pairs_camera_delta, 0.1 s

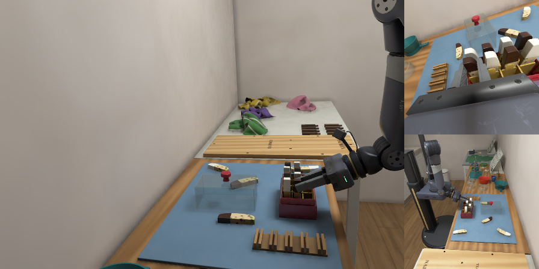R 256 130 816, -85 39 36, 26 -28 92, 26. Base. Camera 463, -8 -96 -27

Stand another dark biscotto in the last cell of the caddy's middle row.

position x=+0 y=-1 z=+0 rotation rx=+0.1 ry=-0.1 rz=+0.5 grip=+4 | base forward=+0 left=+0 turn_left=+0.0
